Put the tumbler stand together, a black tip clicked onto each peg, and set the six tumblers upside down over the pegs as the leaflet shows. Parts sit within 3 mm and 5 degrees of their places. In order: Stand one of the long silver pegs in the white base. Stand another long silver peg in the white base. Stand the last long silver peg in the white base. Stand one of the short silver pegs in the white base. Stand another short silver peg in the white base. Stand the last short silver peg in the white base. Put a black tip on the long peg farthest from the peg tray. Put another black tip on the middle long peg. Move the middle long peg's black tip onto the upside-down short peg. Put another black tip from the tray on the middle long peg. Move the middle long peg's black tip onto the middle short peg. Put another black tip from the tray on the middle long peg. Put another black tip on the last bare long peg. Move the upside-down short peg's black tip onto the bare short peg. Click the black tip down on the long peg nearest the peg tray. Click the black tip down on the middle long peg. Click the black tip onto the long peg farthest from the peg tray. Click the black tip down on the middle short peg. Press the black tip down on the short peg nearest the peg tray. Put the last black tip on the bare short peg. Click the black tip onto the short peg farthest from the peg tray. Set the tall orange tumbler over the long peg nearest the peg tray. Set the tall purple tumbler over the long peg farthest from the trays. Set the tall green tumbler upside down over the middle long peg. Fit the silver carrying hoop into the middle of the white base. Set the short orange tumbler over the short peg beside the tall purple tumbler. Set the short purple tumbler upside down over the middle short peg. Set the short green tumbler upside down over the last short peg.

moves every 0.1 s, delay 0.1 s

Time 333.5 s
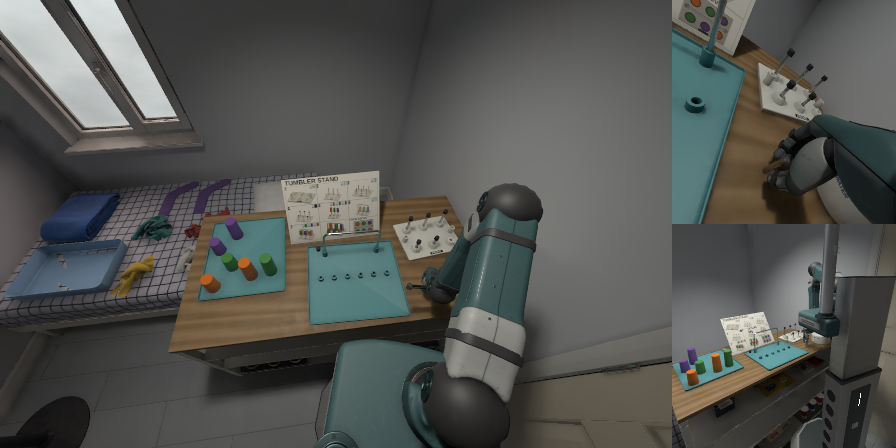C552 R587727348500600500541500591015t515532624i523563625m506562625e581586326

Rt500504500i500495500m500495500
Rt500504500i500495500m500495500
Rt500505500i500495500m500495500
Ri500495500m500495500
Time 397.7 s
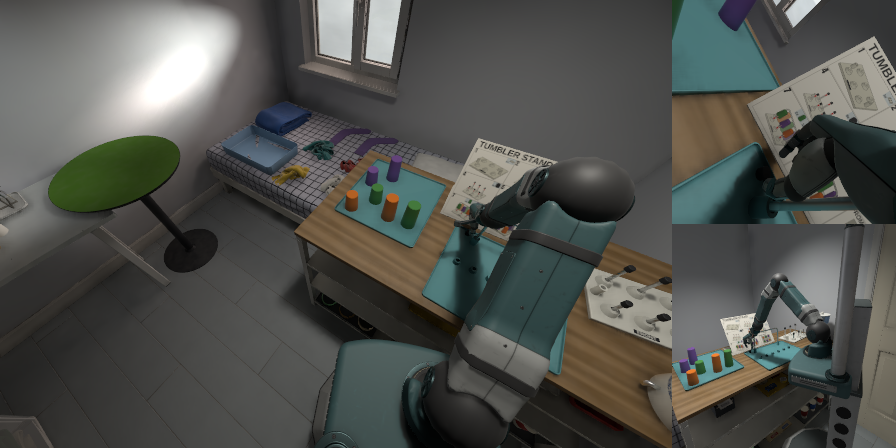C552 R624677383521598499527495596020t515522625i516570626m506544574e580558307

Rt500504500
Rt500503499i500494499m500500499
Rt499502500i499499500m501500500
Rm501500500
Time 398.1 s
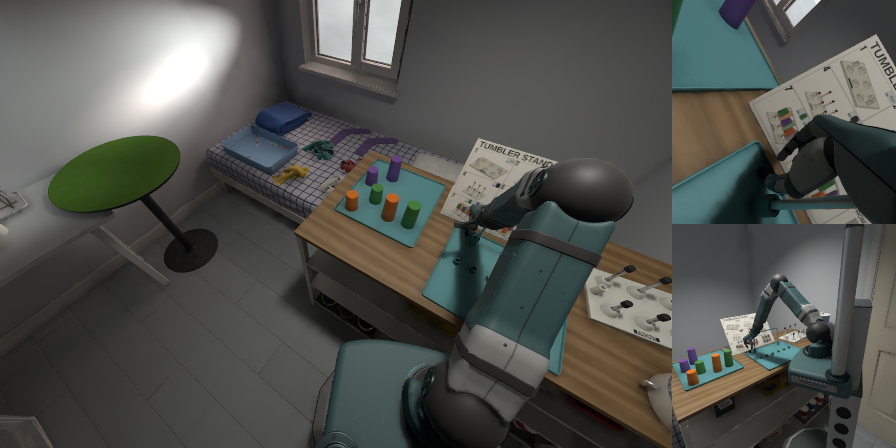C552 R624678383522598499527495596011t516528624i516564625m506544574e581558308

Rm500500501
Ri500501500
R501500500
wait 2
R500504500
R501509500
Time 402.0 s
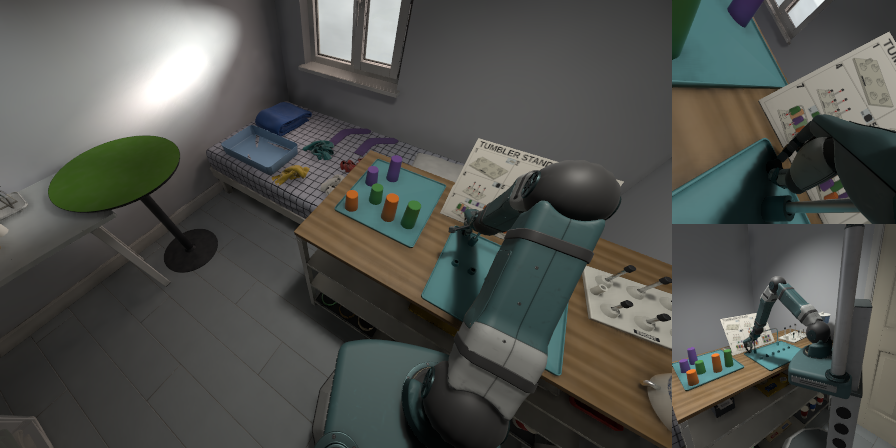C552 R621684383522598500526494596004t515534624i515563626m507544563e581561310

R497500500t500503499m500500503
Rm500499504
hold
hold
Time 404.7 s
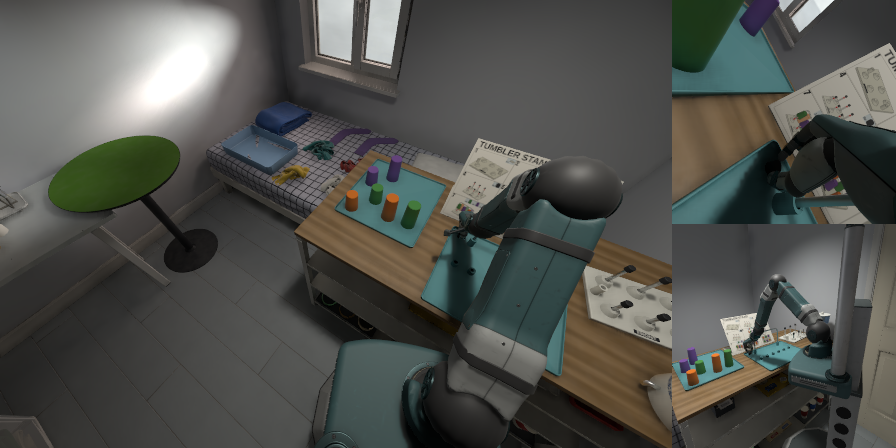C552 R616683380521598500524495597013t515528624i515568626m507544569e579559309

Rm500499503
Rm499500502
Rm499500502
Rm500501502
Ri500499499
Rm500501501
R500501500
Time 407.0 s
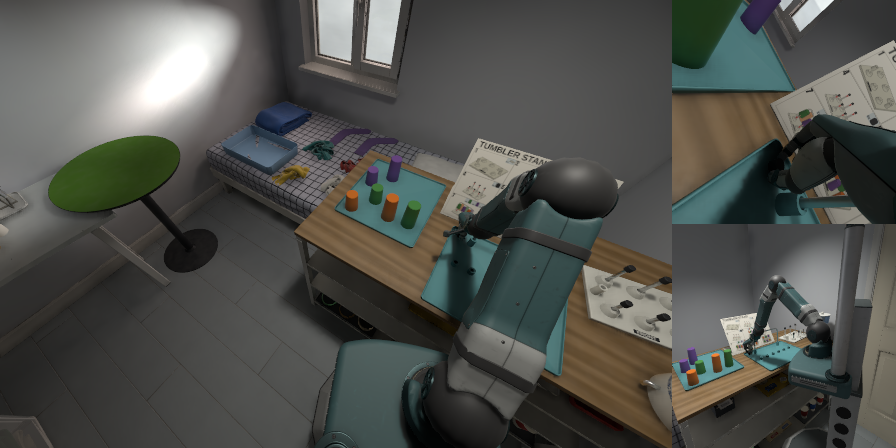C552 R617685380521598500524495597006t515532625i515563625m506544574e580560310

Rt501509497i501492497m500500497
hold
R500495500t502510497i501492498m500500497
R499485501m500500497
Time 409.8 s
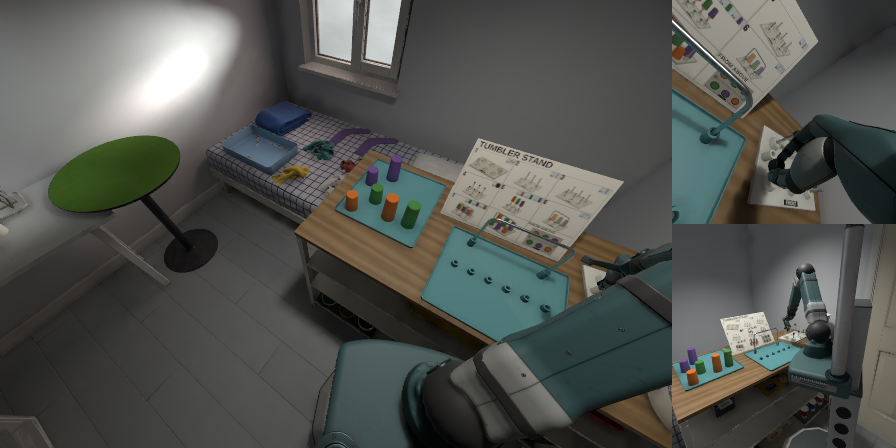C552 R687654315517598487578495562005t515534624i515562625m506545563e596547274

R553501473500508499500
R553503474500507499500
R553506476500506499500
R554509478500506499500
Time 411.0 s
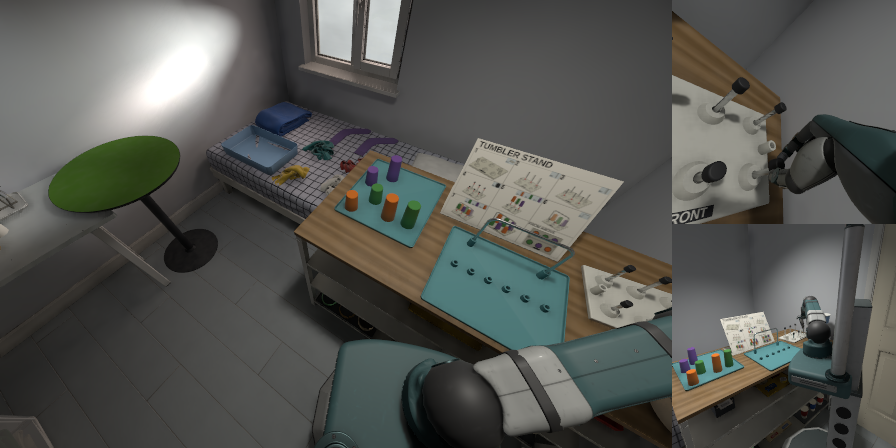C552 R744665293513598483590496544005t515534624i515562625m506545563e628591269

R505502498t501506498i501494498
Rt500504499i500497499m500500502
R500500499500500499500m500499503
R500500500t501504499m500499503
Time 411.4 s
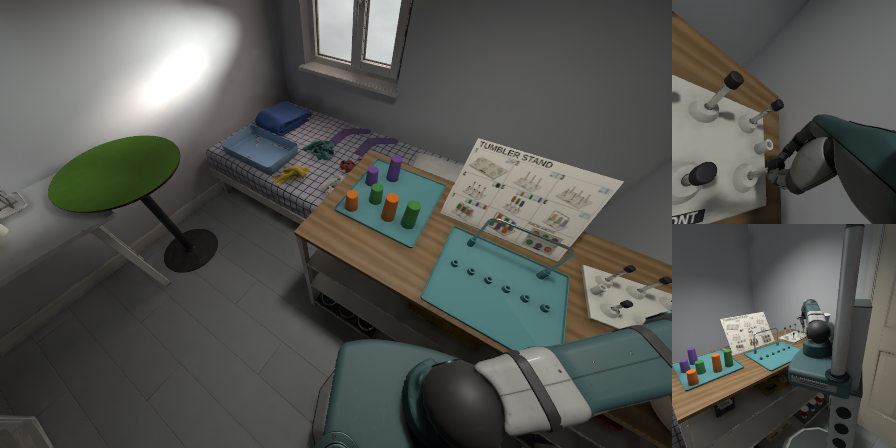C552 R746666292513598483590495544005t515534624i515563625m507545564e630596268

Rm500499503
R499502499
R497504497
R497506497
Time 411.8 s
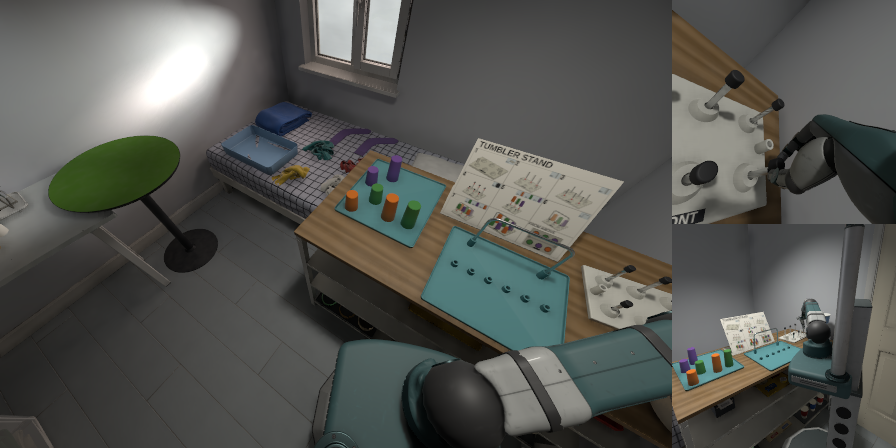C552 R745667292514598483590495544005t515534624i515563625m507543567e629595268

R499507498
R500508500
R500506500
R499504500
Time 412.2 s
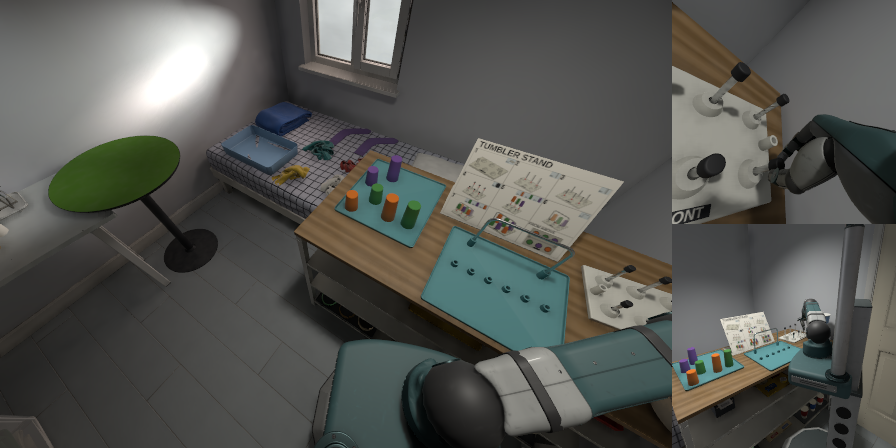C552 R745669291514598483590495544005t515534624i515563625m507543567e630595268

hold
R500500500
hold
hold
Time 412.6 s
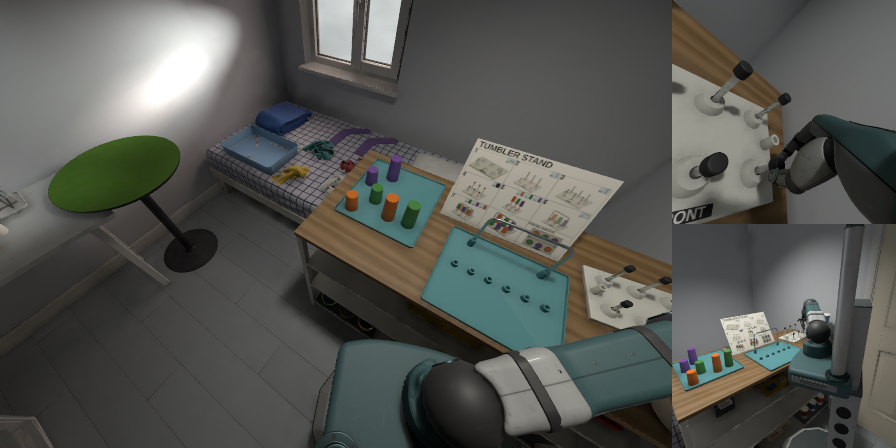C552 R745670291514598483590495544005t515534624i515563625m507543567e630596268

Rt500502500i500498500
Rt500499500i500499500
Rt500498500i500502500
Rt500496500i500504500
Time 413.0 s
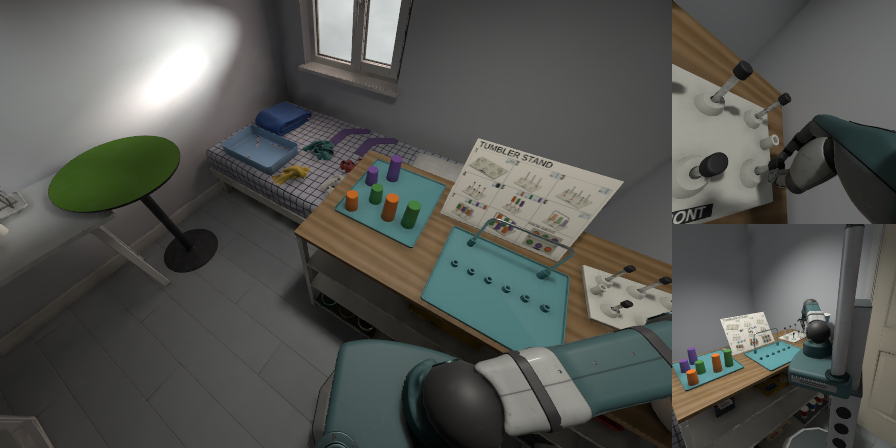C552 R745670291514598483590495544006t515533625i515563625m507543567e630596268

Rt500496500i500505500
Rt500495500i500503500m500500501
Rt500496500m500500502
hold
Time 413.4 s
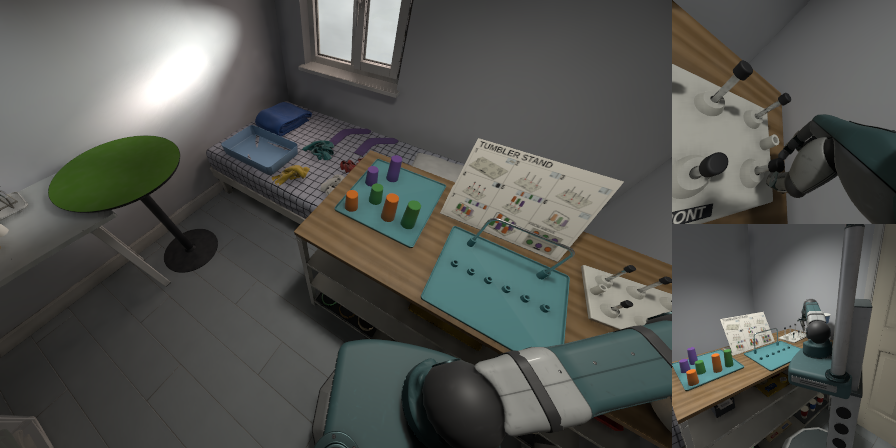C552 R745670291514598483590495544013t515528625i515568625m507544568e630596268

R500495500m500500502
R500485500m500500502
R497481500501500496500m500500502
R492485499502500490500m500500502
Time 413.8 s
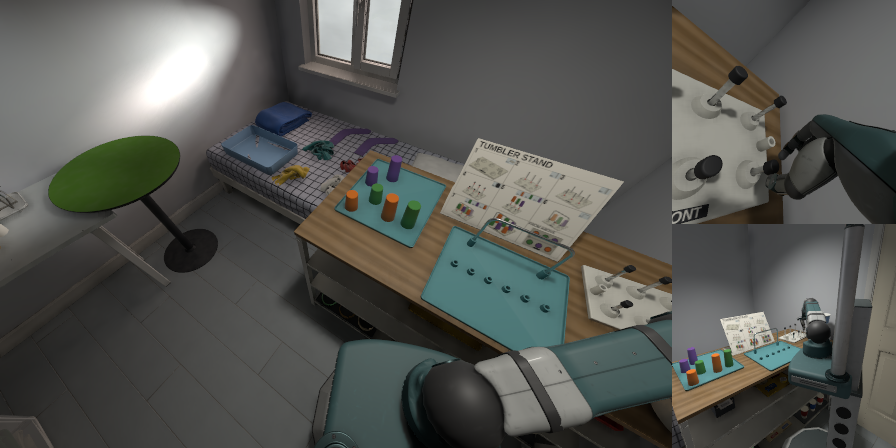C552 R745666291515597483590494544014t515526625i515568625m507543570e629594268

R488491498502500488500m500500502
R488496498502500491500m500500502
R491499498501500494500m500500502
R495500499501500497500m500500502
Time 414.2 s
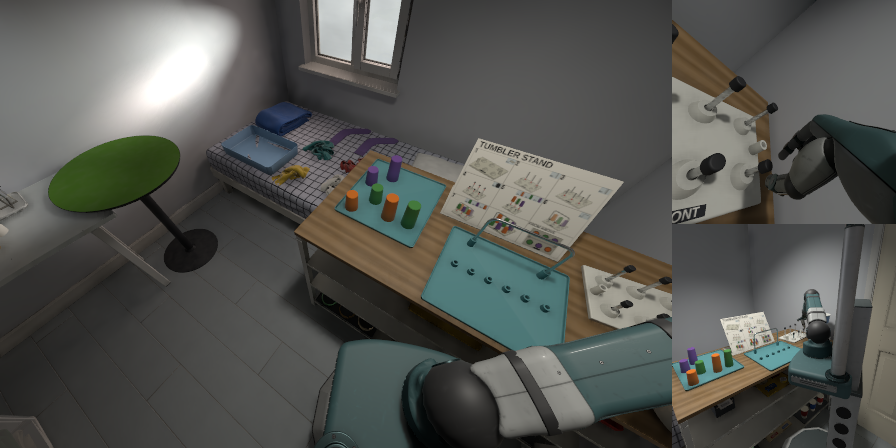C552 R741663291529595486588480543014t515526625i515568625m507543572e625580267

R497500499501500498500
hold
R500500500500500500500
hold
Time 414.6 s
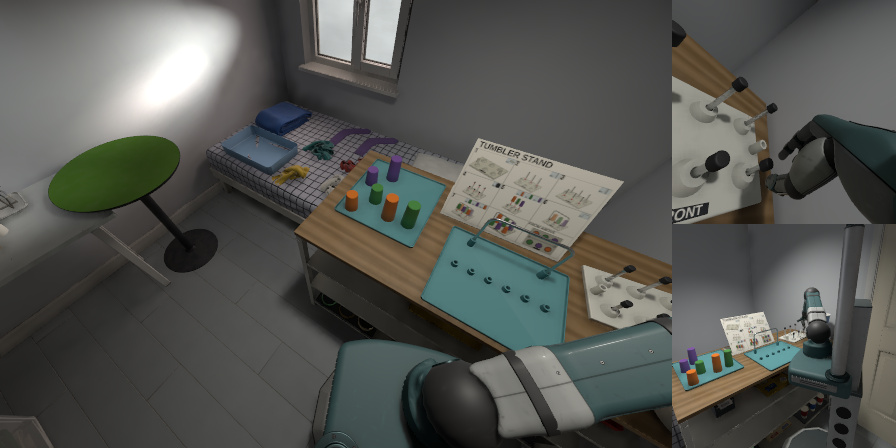C552 R740663290532594487587477543014t515526625i515568625m507543574e623577267

hold
Rt500499500i500502500m499500501
Rt500491502i500511502m499501510
Rt500477502i502523502m498513534
Rt500471500i506531500m499544548
Rt500471496i507525497m499558539
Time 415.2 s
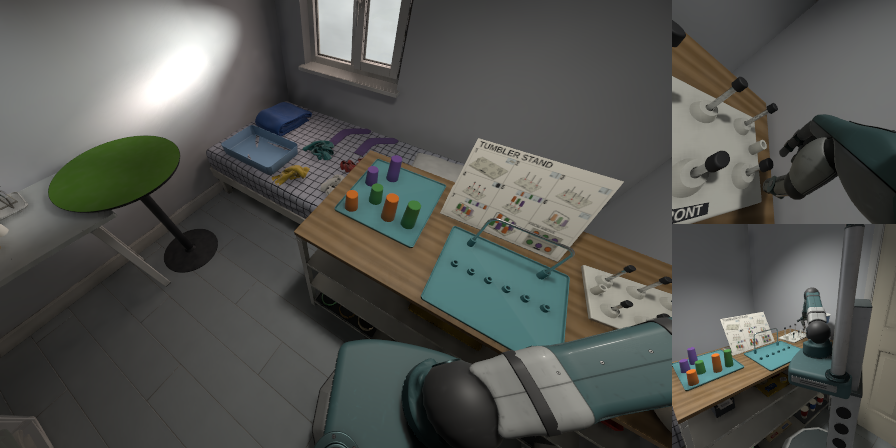C552 R740663290531594486587477543039t515512627i516585628m505547597e624577267

Ri507515497m502544518
Rm502524501
Rm501511499
Ri500502499
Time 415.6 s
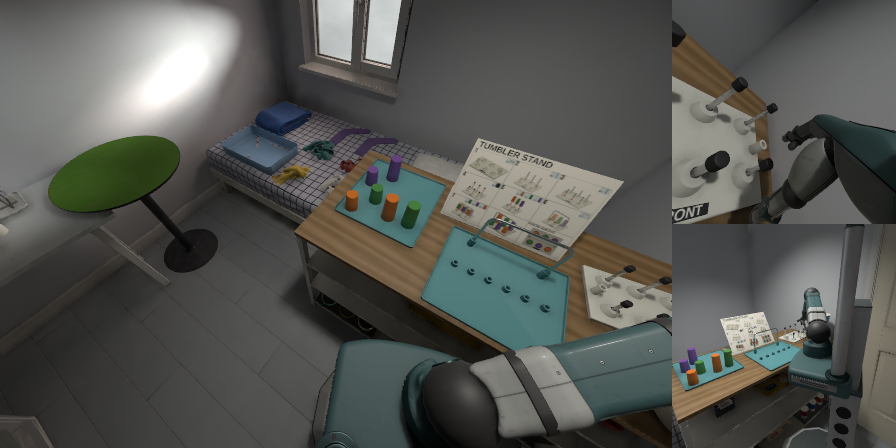C552 R740663290531594486587477543096t515489623i524604625m506601625e624577267

hold
hold
hold
hold
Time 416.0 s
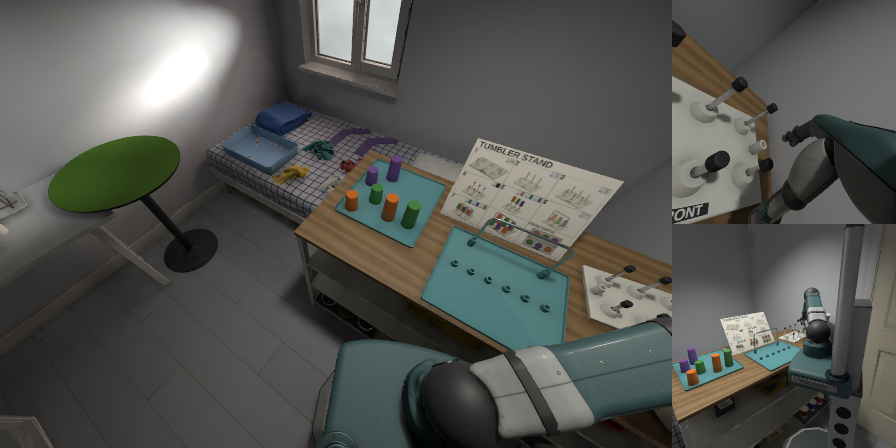C552 R740663290531594486587477543096t515488623i523602626m506606625e624577267

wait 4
R502499500502502502500t500512502i500498500m500494500
R505498500504505505500
R507498500507507507500
R508498500509510509500t500506500m500494500
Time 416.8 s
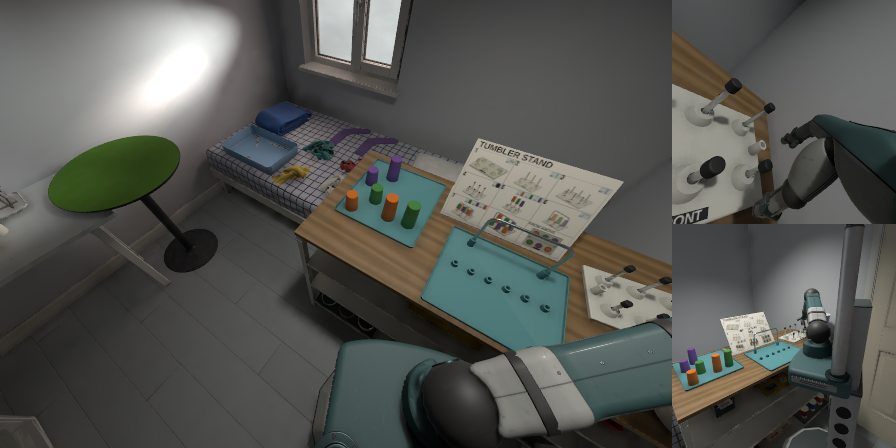C552 R741662290526596489590480538085t515498624i523596627m506601625e624579267

R507497500509511510500t500505500
R507497501508510509500t500505500i501504498m500494500
R506498501506508506500t500506500i501508498m500495500
R504498500504505504500m501495500
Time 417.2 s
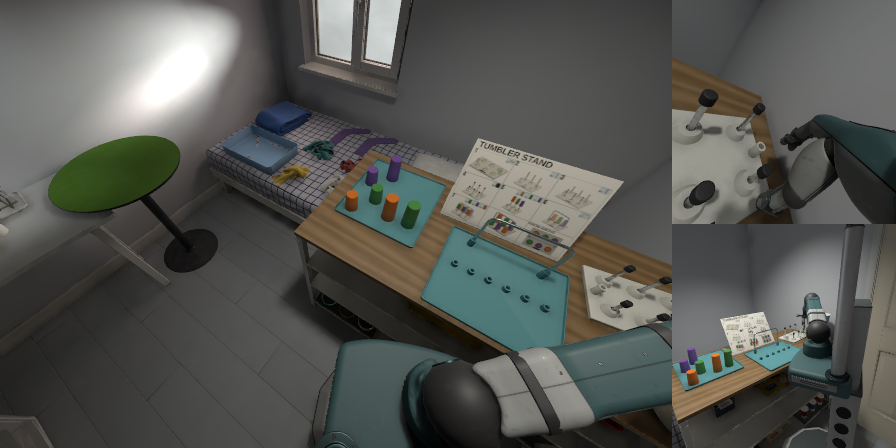C552 R744661291512599499597489522076t515504624i523595627m506595625e627586267

R502498500502503502500t500505500m501495500
R501500500501502501500t500504500i500503499m500495500
R501500500t500504500m500495500
R501500500500500500500t500504500m500495500
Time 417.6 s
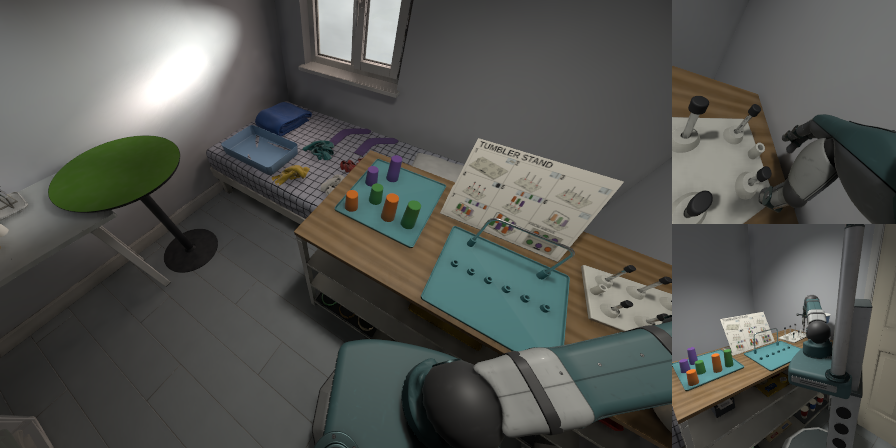C552 R745661291509600502598491517071t515510624i524603625m506588625e628589267

Rt500504500m500495500
Rm500495500
Rt500503500m500495500
Rt500498500m500495500
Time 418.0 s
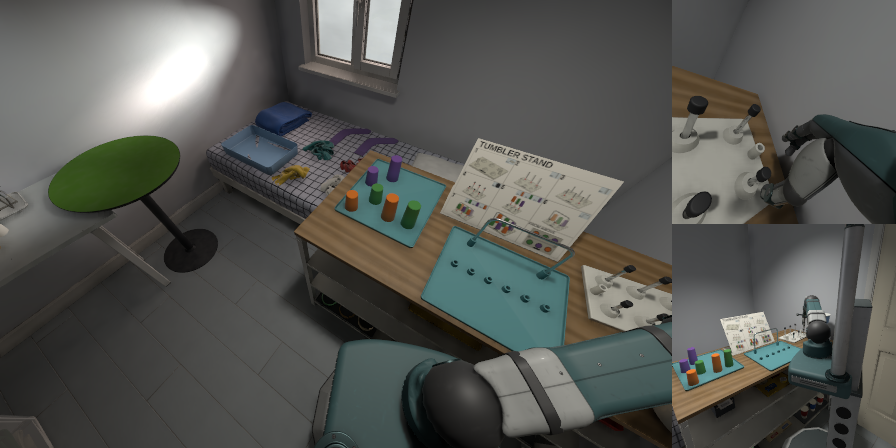C552 R745661291509600502598491517064t515513624i524602626m506582625e628590267

Rt500497500m500495500
Rm500495500
Rm500495500
Rm500495500
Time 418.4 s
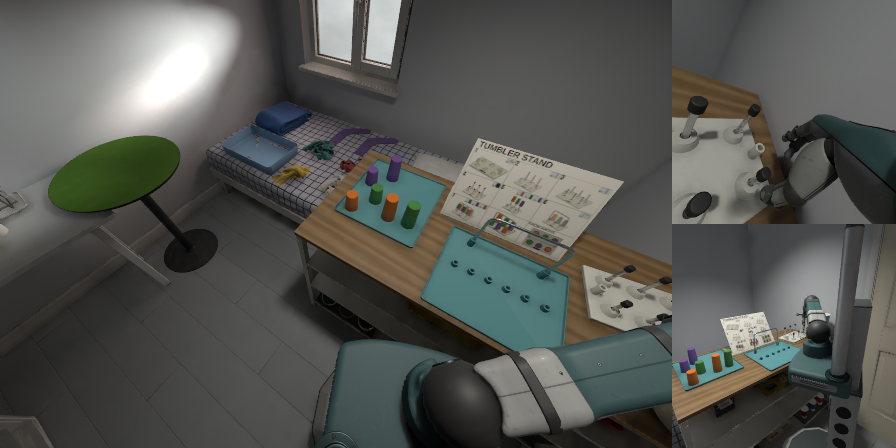C552 R745661291509600502598491518063t515511624i524602626m506576625e628590267

Rm500495500
Rm500495500
Rm500495500
Rm500495500
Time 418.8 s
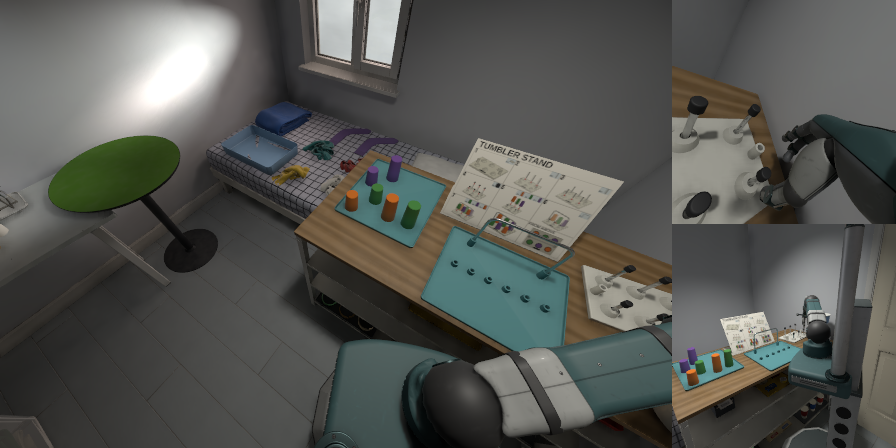C552 R745661291509600502598491518060t515511624i524602626m506569625e628590267

Rm500495500
Rm500495500
Rm500495500
Rm500495500
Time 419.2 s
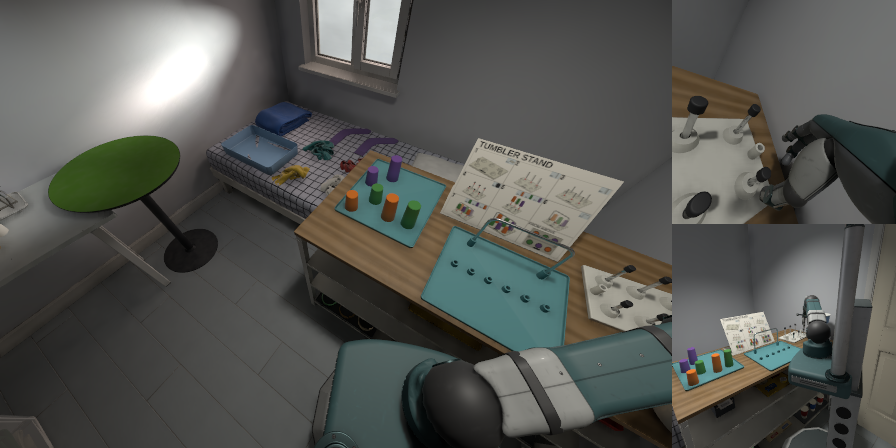C552 R745661291509600502598491518057t515511624i524602626m506564625e628590267

Rm500495500
Rm500495500
Rm500495500
Rm500495500
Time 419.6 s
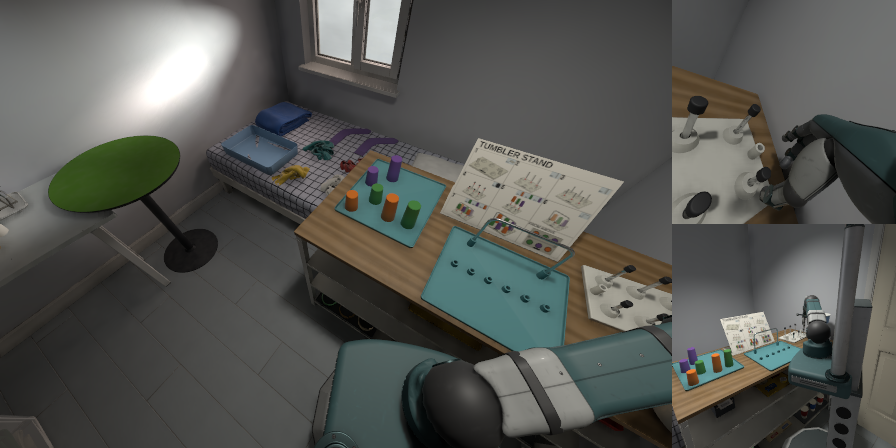C552 R745661291509600502598491518054t515511624i524602626m506558625e628590267

Rm500495500
Rm500495500
Rt500504500i500499500m500499499
Rt500503500i500499500m500498500
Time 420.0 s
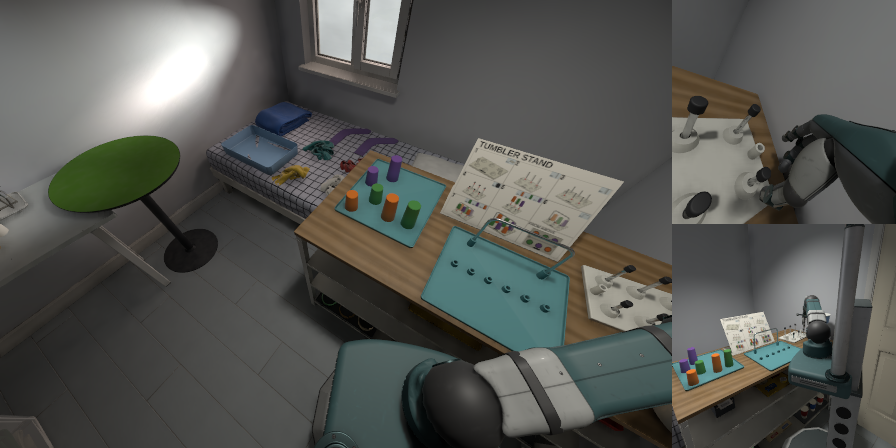C552 R745661291509600502598491518051t515511624i524602626m506552625e628590267

Rt500505500i500498500
Rt500505500i500501499
Rt500505500
Rt500505500
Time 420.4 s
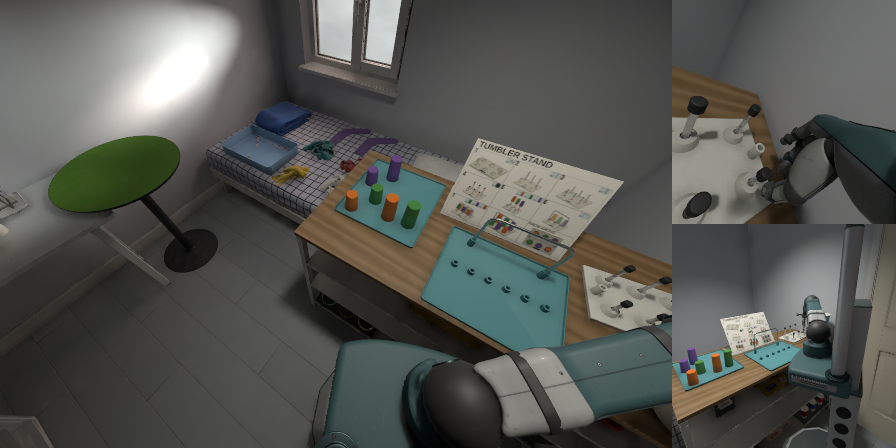C552 R745661291509600502598491518042t515516624i523596627m506551625e628590267

Rt500505500i501504498
Rt500505500i501508498
Rt500505500
Rt500504500i500507498
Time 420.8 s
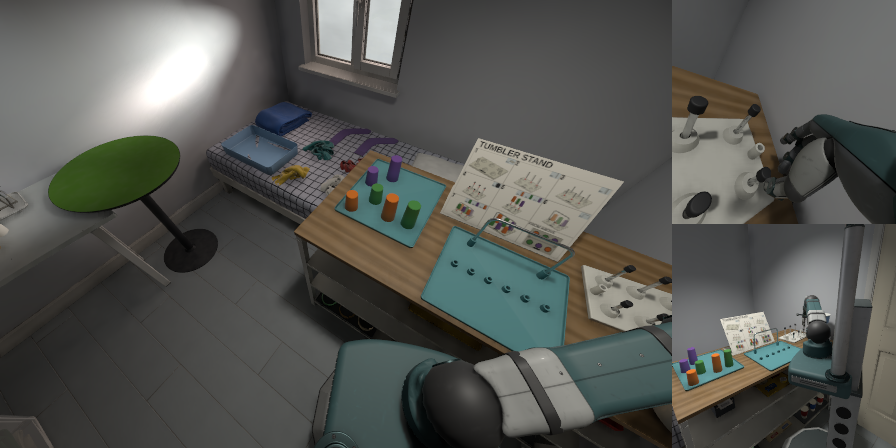C552 R745661291509600502598491518038t515523624i524601626m506551625e628590267

Rt500504500
Rt500504500
R499505500t500504500
R499513501t500504500
R499518501t500504500
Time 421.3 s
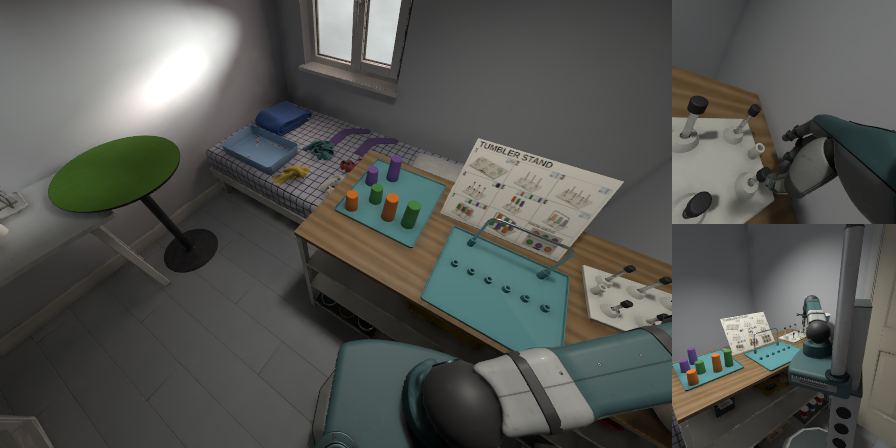C552 R745663291509600502598491518034t516528624i524603625m506551625e629590267

R500518500t500504500
R500515500
R499515500500500501500t499503500
R499511501t500500499
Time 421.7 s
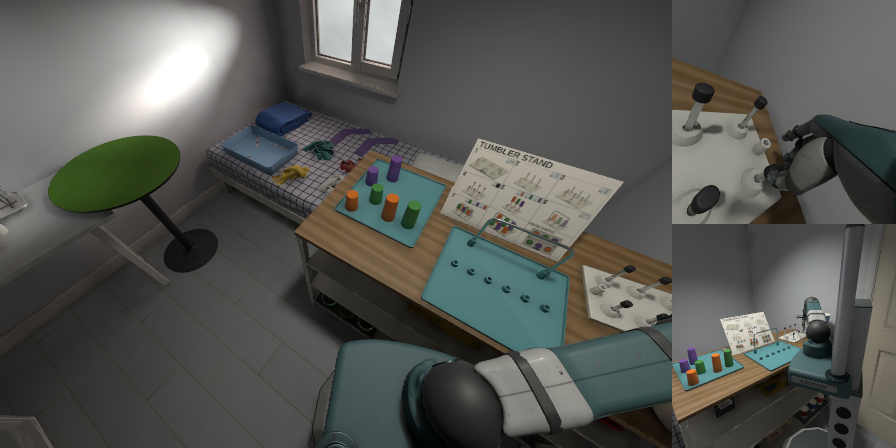C552 R745667291510600502598490518029t516531625i524603625m506547623e630593267

R499503501t500505498i500498501m500502502
R499496501i500497501
R499489501t500505499
R499487500t500503499
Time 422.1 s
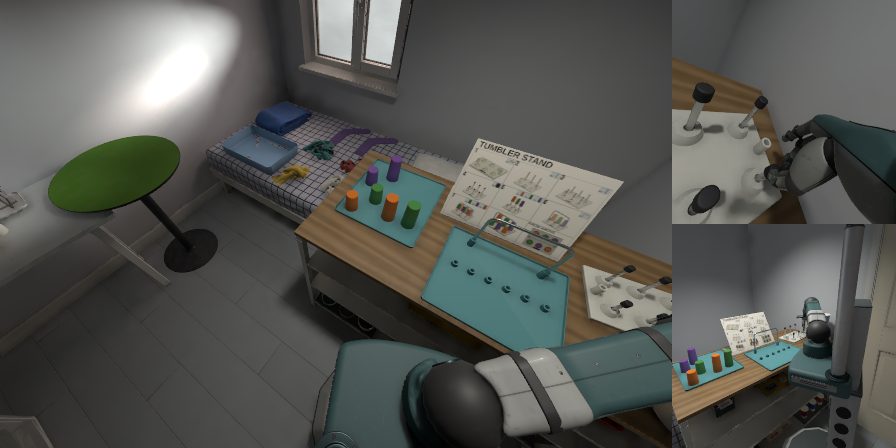C552 R745667291508600501598491518025t516534623i524602626m506548623e629592267

R500491500t500503499i500499500m500500499
Rt499498501i500499499m501502501
Rt499497502i500499499
Ri500497499
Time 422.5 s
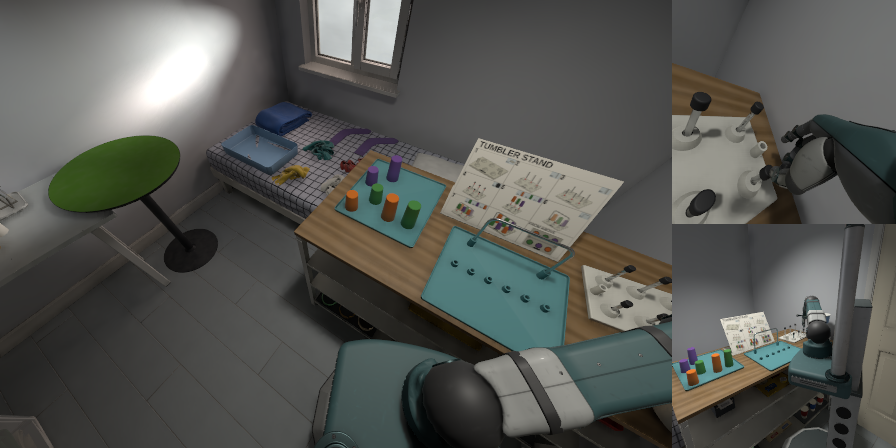C552 R745663291508600502598491518022t516537623i523599626m506549624e629590267

Rt500501501i500495500m500501501
Rt500503500i500495500
Rt500504500i500495500
Rt500504500i500495500
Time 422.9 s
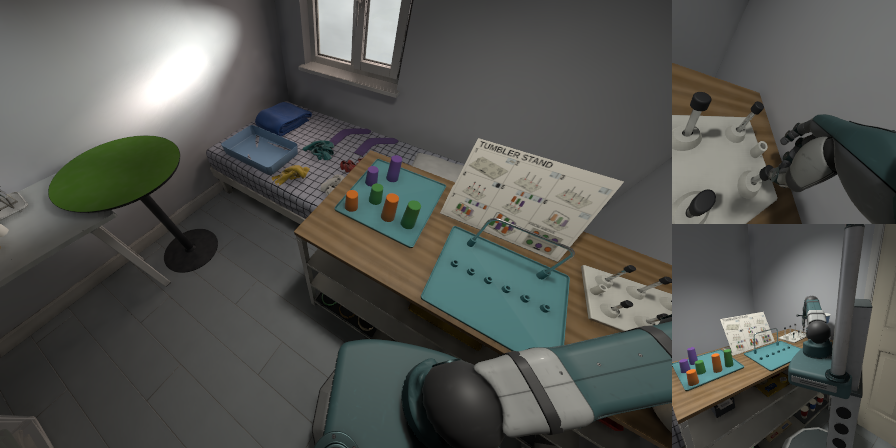C552 R745663291508600502598491518021t515536624i523594625m507551625e629590267

Rt500503500i500495500
Rt500503500i500495500
Rt500504500i500495500
Rt500504500i500495500
Ri500495500
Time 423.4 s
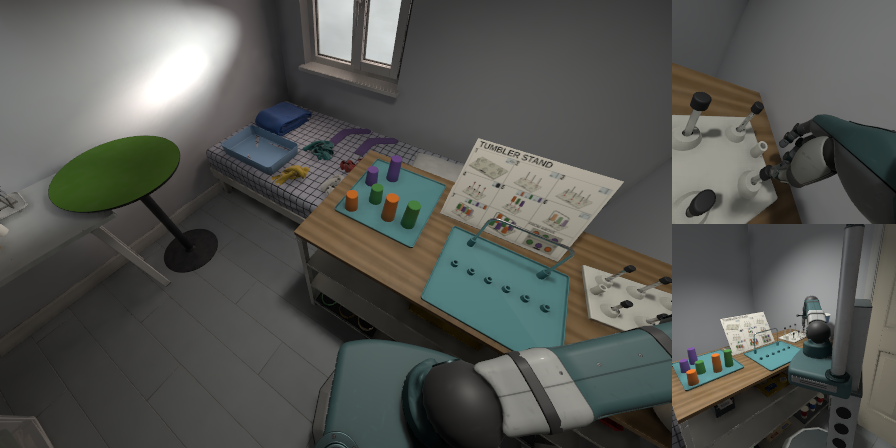C552 R745663291508600502598491518014t515540625i523587625m507551626e629590267

Ri500495500
Ri501495500
R495500499500500499500i501495500
R486499497501500496500i500495500
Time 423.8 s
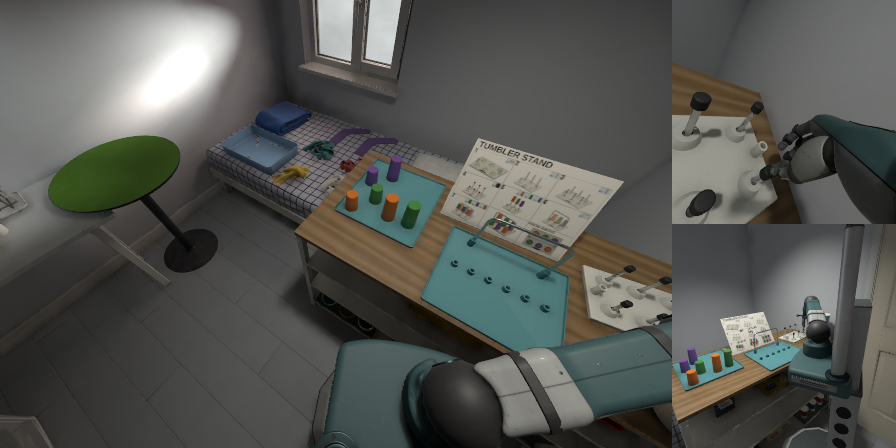C552 R745663291508600502598491518009t515542625i523581625m507552626e629590267

R476498496501500493500i500495500
R468498494502500490500i500495500
R470499495502500490500i500495500
R477499496501500493500i500495500
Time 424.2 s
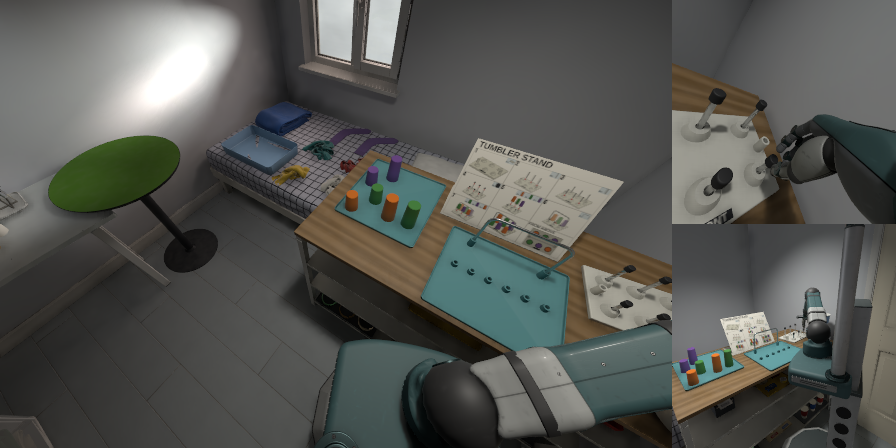C552 R736663290518598503597481517006t515542625i524575625m507552626e623575266

R486500498i500495500
R492501499500500499500i500495500
R495501499i500495500
Ri500495500
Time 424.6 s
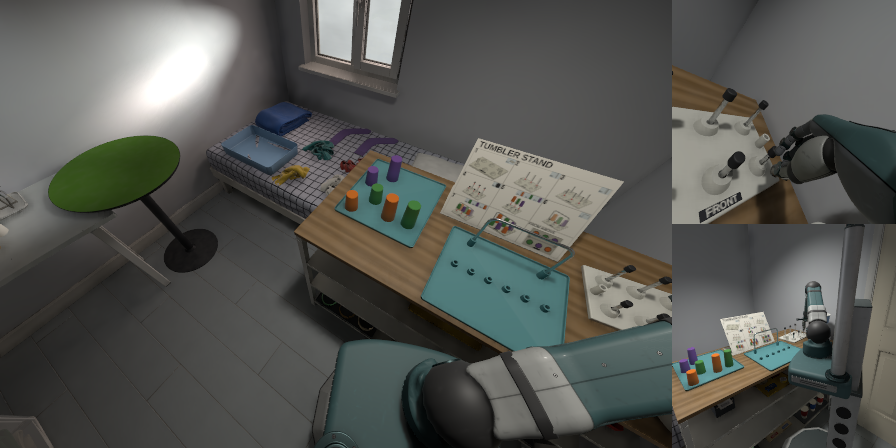C552 R729663289525597505595474517003t515542625i524569625m507552626e619568265

Ri500495500
Ri500495500
Ri500495500
R495500503t500487499i500504500m500512500
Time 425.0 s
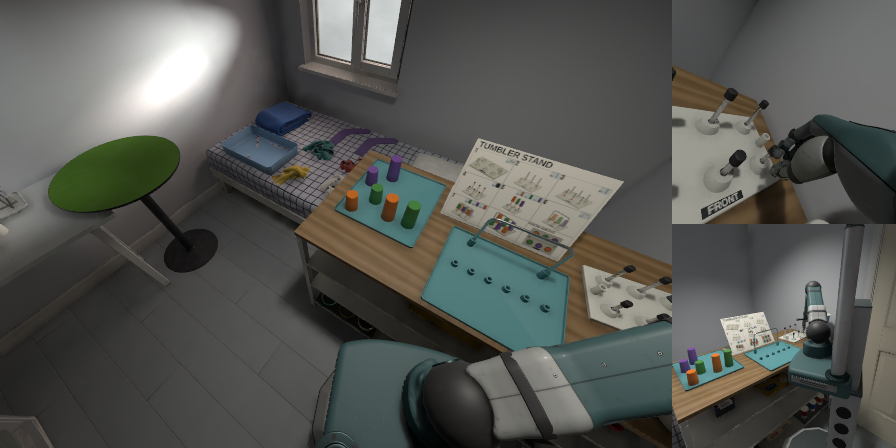C552 R729662288525597505595474517000t515542625i524562625m507552626e618568265

R485499507500498500500t500475500i500517500m501522500
R472497514500497501500t500474500i499519500m500531499
R460497519500496501500t500477500i500518500
R453498523500495501500
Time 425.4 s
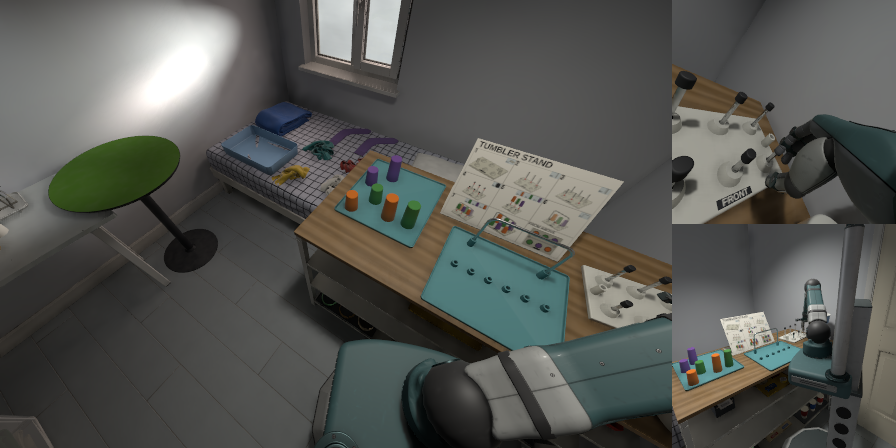C552 R722662292525597505595475519036t515522625i524574626m507572626e615564266

R450498524499494502500
R450498525499493503500
R450498525499493503500
R450498526500493502500
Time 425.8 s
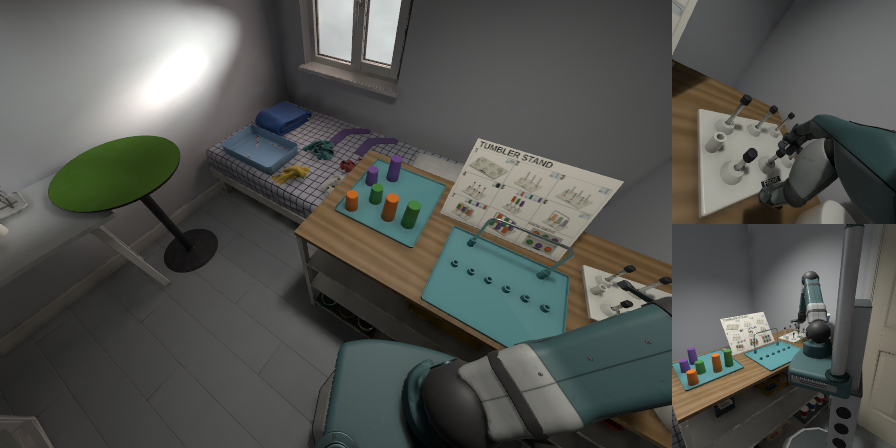C552 R699661302522597507593477529060t515509625i524584626m507584625e603551270

R450498527500492502500
R450499527499492503500
R450499528499491503500
R450499529499491503500
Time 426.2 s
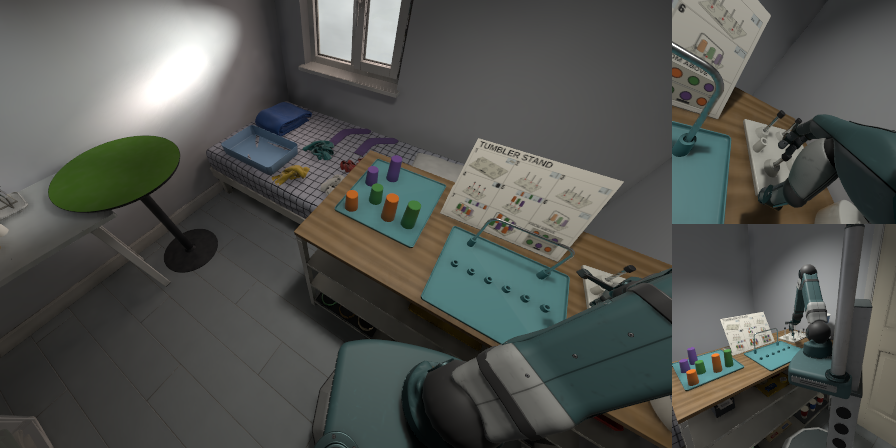C552 R681660311520598508590479538060t515509625i524584626m507584625e595546272

R450498530499490503500
R451498530499490503500
R451498531499489503500
R451498532499489503500
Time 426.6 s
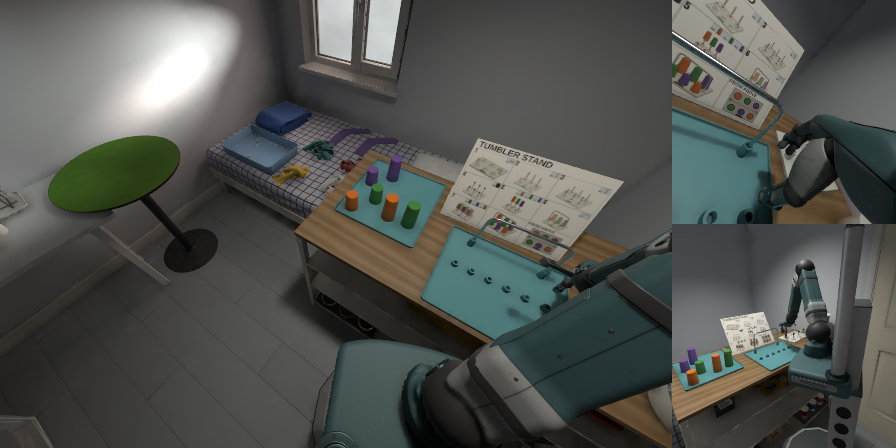C552 R657659324515599509584483552060t515509625i524584626m507584625e583540275

R452497532499488503500
R452497533498488503500
R451497534498487502500
R451497535499487502500
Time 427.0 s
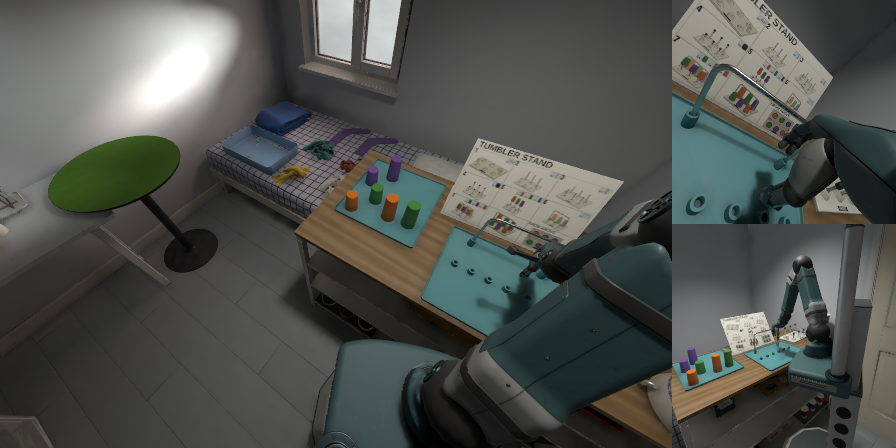C552 R640658335511599509575486564060t515509625i524584626m507584625e577538277

R451497535499487502500
R452496535498487503500
R452495536498486502500
R451495536498486502500
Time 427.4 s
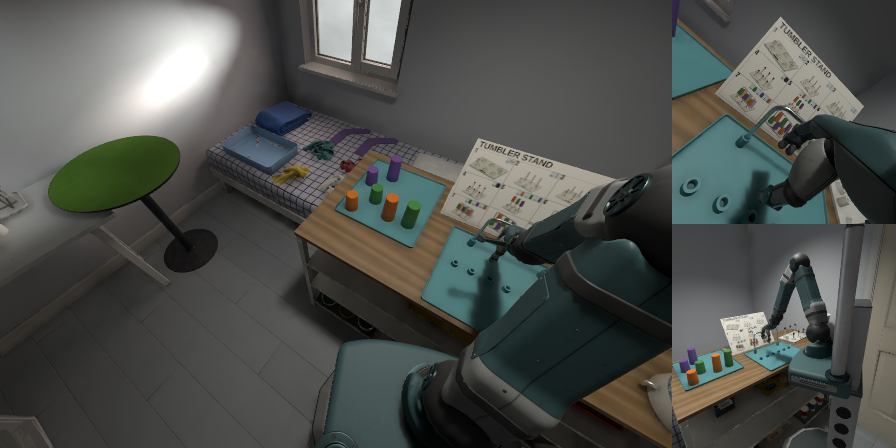C552 R620657348506600508562490578060t515509625i524584626m507584625e570536279

R451496536498487502500
R452496536499487502500
R453496537499487502500
R453497537498487502500
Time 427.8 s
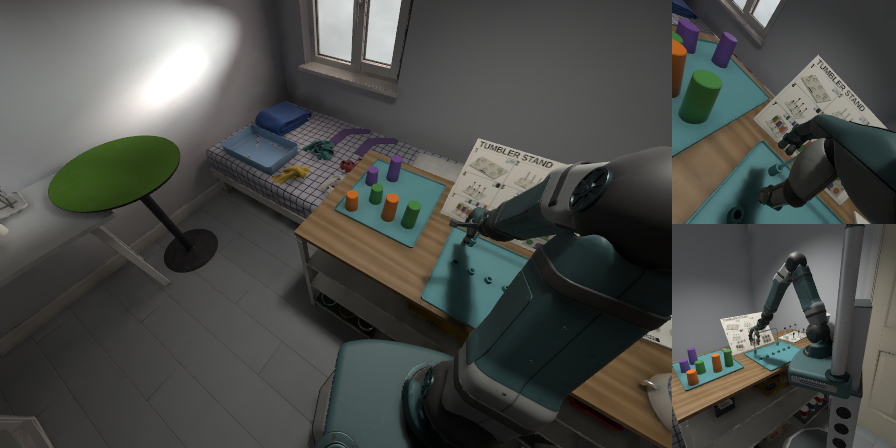C552 R601655362503600506545493589060t515509625i524584626m507584625e564536283

R453497538498488501500
R452497538499488501500
R452498538499489501500
R453499537499489501500
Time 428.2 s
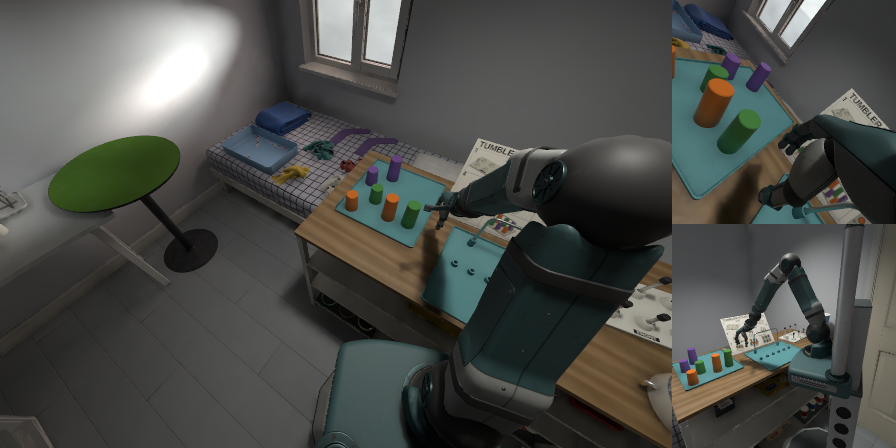C552 R582654377501600503529497596060t515509625i524584626m507584625e559538289

R453499537499489501500
R454499537499490501500
R455500535499491501500
R462501528499492500500
